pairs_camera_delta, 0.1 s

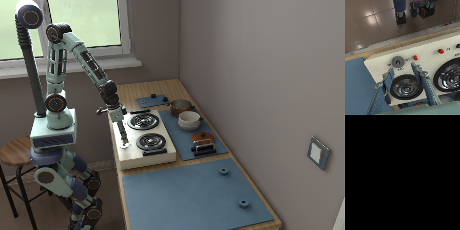R -250 110 1610, 20 83 53, -26 -48 84, 58. Base. Camera 1009, 0 -87 -49

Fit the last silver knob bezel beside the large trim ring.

position x=+4 y=-35 z=+32 rotation rx=-0.3 ry=-0.5 rz=+0.8
